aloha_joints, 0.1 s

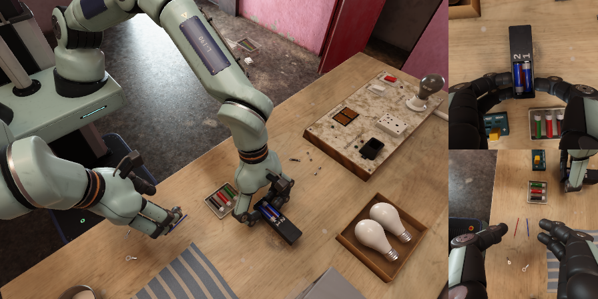R joints -30 55 -19 66 9 71 -15, 692 104 110, 0 49 -87, 100 0 0, 60, tips 0 -42 177, 15 40 178, -15 41 178. L joints 2 53 -4 61 -35 53 80, 834 300 29, 33 0 -94, 0 -100 0, 31, tips 0 28 158, 15 -26 159, -15 -26 159. Torso joints 406. Camera 984 43 625, -47 40 -78, 65 76 0
[0.030, 0.928, -0.069, 1.069, -0.605, 0.933, 1.404, 0.21, 0.000, 0.028, 0.158, 0.015, -0.026, 0.159, -0.015, -0.026, 0.159, -0.522, 0.957, -0.339, 1.159, 0.152, 1.238, -0.262, 0.40, 0.000, -0.042, 0.177, 0.015, 0.040, 0.178, -0.015, 0.041, 0.178, 0.406]

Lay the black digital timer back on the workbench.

[0.032, 0.926, -0.067, 1.078, -0.602, 0.920, 1.409, 0.11, 0.000, 0.009, 0.148, 0.015, -0.010, 0.152, -0.015, -0.009, 0.152, -0.522, 0.957, -0.339, 1.159, 0.152, 1.237, -0.262, 0.40, 0.000, -0.042, 0.176, 0.015, 0.040, 0.178, -0.015, 0.041, 0.178, 0.406]
